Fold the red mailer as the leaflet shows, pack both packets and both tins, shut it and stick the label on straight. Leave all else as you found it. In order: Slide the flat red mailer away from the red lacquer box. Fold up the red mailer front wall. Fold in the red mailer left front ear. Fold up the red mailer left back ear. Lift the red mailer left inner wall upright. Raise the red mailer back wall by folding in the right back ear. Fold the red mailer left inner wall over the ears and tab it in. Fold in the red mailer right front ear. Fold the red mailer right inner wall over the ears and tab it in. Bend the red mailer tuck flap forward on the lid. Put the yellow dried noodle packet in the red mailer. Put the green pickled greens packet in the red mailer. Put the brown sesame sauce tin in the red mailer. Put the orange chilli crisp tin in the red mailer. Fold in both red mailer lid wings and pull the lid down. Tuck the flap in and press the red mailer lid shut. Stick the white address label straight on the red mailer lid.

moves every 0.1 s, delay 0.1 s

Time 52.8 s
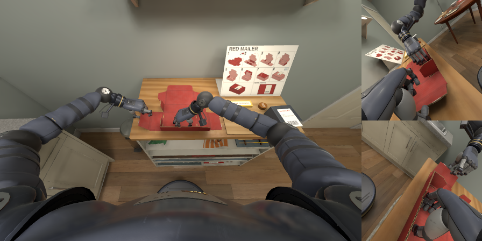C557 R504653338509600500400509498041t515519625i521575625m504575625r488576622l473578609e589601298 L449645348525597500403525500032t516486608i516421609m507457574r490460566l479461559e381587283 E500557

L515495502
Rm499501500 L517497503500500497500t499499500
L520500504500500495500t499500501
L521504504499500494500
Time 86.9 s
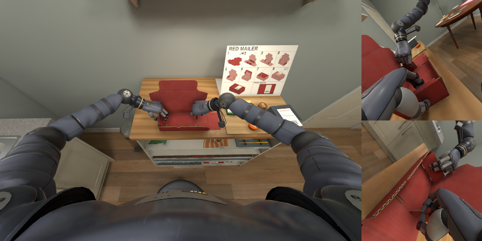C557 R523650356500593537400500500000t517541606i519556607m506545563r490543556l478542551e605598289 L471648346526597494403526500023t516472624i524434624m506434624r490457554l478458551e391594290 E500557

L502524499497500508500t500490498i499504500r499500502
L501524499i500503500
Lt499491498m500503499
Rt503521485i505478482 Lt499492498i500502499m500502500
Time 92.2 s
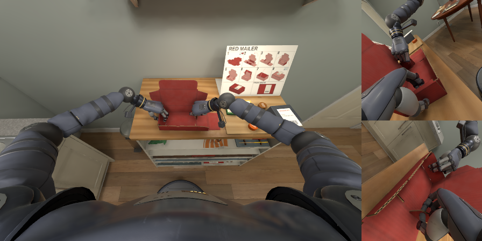C557 R523650356500593537400500500000t517542606i519556607m506545563r490543556l478542551e605598288 L470648347515599496401515500019t515468624i524434625m506434624r490459556l478461557e391590292 E500557

L497513498494500511500r499499502l501499498
L498512498494500511500t506461479i497519493m499517492r499499502l500500498
L497510498495500511500i497519492m499517492l500500498
L496510498496500510500t506462478r500500502l500500498
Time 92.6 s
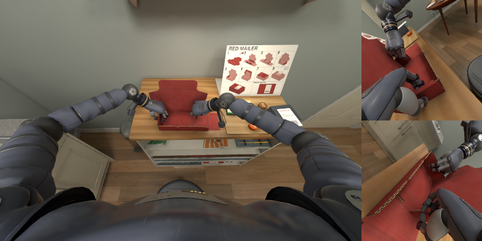C557 R523650355500593537400500500000t517542606i519556607m506545563r490543556l478542551e605598288 L469648346501600495400501499010t515464623i523439624m506438623r490457554l478460555e391587295 E500557

Ri504479485 L494509498497500509500l500499498
L494508498497499509500e504493507
L494508498497499509500r500500501l500499498
L494508499498500508500
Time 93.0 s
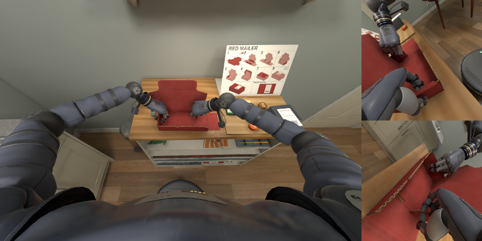C557 R523650355500593537400500500000t518542606i519556607m506545563r490543556l478542551e605598287 L469648345490599493400490499010t514463623i521439624m506438623r490457555l478459553e393584298 E500557

R500504501 L494508499498500507500
hold
hold
L494506499499500497500t505471486i500513496m499513496
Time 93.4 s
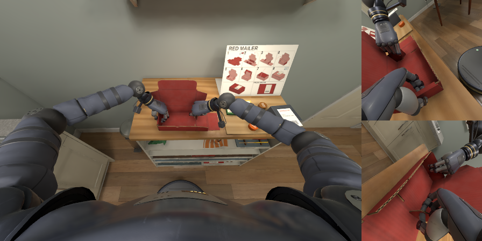C557 R522650355500593537400500500000t518542606i519556607m506545563r490543556l478542551e604598287 L469649345485599492401485499009t514463623i521439623m506438622r490457556l478458551e395583300 E500557

L494504499499500490500t501489497i500505499m500505499
L494502499499500488500t500501500i499500500m500499500
L496500499500499488500m500500499
Rt505522481i504480486 L497499500500499489500t500499499i500501499
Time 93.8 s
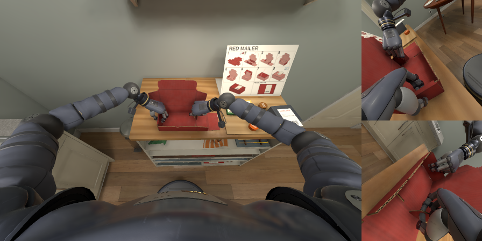C557 R523650355500593537400500500000t518542606i519556607m506545563r490543556l478542551e605598287 L469648345501600492400501500014t514466624i521437624m506436623r490457556l478458551e393586296 E500557

L497499500499500490500
L498500501499500493500t502497500i503498501m500498502r500503510l501503508
L499500501500499497500t503489497i502502500m500501500r500502508l501502506
Lt503480493i500507498m500507498r500501504l501501502
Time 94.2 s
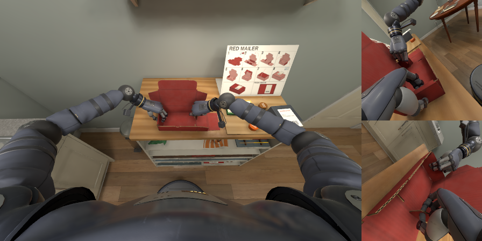C557 R523650355500593537400500500000t518542606i519556607m506545563r490543556l478542551e605598287 L469647345514599491401514500016t514466624i523435625m506435624r490459560l478461555e391589292 E500557

Lt503480492i499511496m500510496r500499498
Lt502484494i499508497m500508497
Lt502488496i500504499m500504499r500499497l501499498
Lt501491497i500502500m500501500l501499498
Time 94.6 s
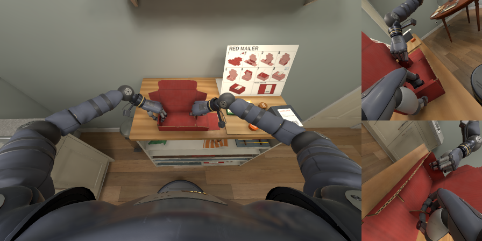C557 R523650355500593537400500500000t517542606i519556607m506545563r490543556l478542551e605598287 L469647345513599492401513499009t515463623i523439623m506439623r490458561l479460555e390589292 E500557

L501503502499501499500t501494498i500501500m500499500r500499497l500499498
Rt506523480 L502506504499502499500t500496499i500499500m500499500l500500498
L502508505500501500500t500498500m500499500r500500498l500499498
L501511504500500502500t499498500l500500499
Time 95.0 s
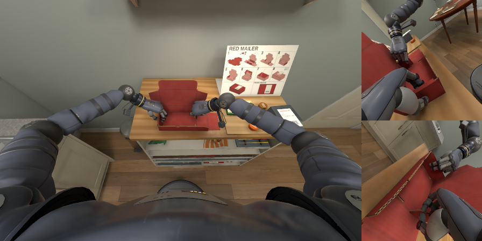C557 R523650355500593537400500500000t518542606i519556607m506545563r490543556l478542551e605598288 L469648346514599491401514501012t516464623i523437624m506437624r490457557l479459552e391589293 E500557

L501513502t499496499r500501501
L500515502t500494498l500500501
L499517502498500502500
L500519502
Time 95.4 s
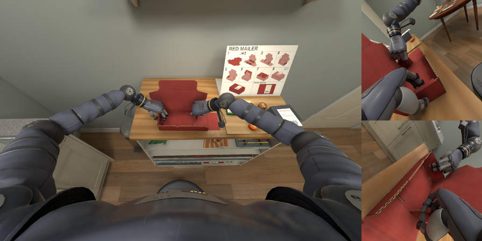C557 R523650356500593537400500500000t518542606i519556607m506545563r490543556l478542551e605598288 L470648347513599494401513502015t515466624i523436624m506436624r490457555l478459552e392590294 E500557

R501504502 L500519502496500503500t500490497i500502500m500501500r500500502
L499519501t501487496i499503499m500503499l500500499
Lt501485495i499504499r500500502
hold
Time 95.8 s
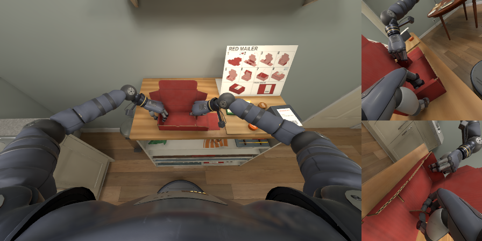C557 R523650356500593537400500500000t518542606i519556607m506545563r490543556l478542551e605598289 L470649347511599495401511502015t516467624i523437624m507437624r490457554l478459552e392589295 E500557

Lt500486496l501499500
Li500502500
L498517501496499502500t501477492i499507498m499506498r499500503l501500501
L499514501496499506500t504464482i498514495m499512494r499500504
L499513501495499508500t505458476i498517493m499515492r500500503e506494509
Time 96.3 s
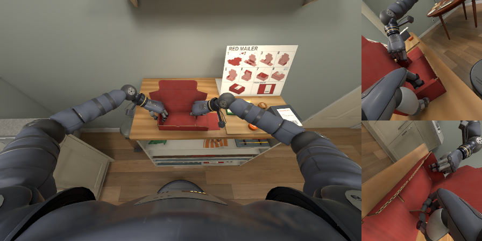C557 R523650356500593537400500500000t518542606i519556607m506545563r490543556l478542551e605598289 L470649347509599495400510502013t516466624i523438624m506438623r490457554l478458551e392589295 E500557

L499512501495499509500t505459476i498517493m499515493e507494510
L498511501496499509500r500500502l500500499
L497510501496499508500
L496509501497499508500
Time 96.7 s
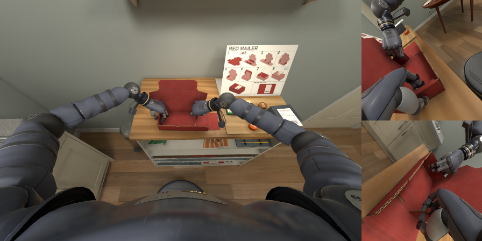C557 R523650356500593537400500500000t518542606i519556607m506545563r490543556l478542551e605598288 L469648347497600494400497502008t516463623i523440624m505440622r490457554l478459552e393585298 E500557

Rt506523479i504480487 L496509501498500508500
L496509501498500508500
R500504502 L495509501498499507500
L495508501499499506500
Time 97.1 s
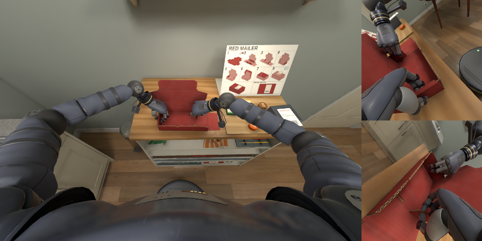C557 R523650355500593537400500500000t518542606i519556607m506545563r490543556l478542551e605598288 L469649346488599493401488502006t516462623i523441623m505441622r490457555l478459551e395583300 E500557

hold
hold
R501504502 L496508501
Lt505464479i498513495m500512495
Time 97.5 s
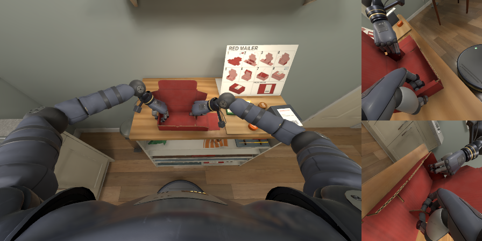C557 R523650355500593537400500500000t518542606i519556607m506545563r490543556l478542551e605598288 L469649346484598493401484501005t516461623i523442623m505441622r490457555l478459551e396583301 E500557

L496510501498500498500t504470485i499509497m500508497
L496512501498500494500t503478490i499506498m501505499l500499499
L496514500499499492500t501484494i500502500m501501501
L496517500498499492500t501488496i500500501m500498502
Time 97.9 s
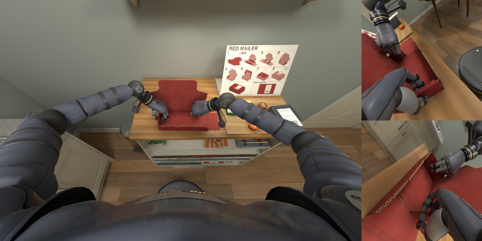C557 R523650356500593537400500500000t518542606i519556608m506545563r490543556l478542551e605598288 L469649347490599493400490502006t516463623i522443623m506442621r490456555l477458550e395584300 E500557

L496519501497499492500t500490497i500498501m500497502l501500500
L495521501497498493500t500491497i501497501m500496501
L494523500497498494500t499501500i501497502m500499502r500503510l501503507
L494525500496498495500t499499500r500503511
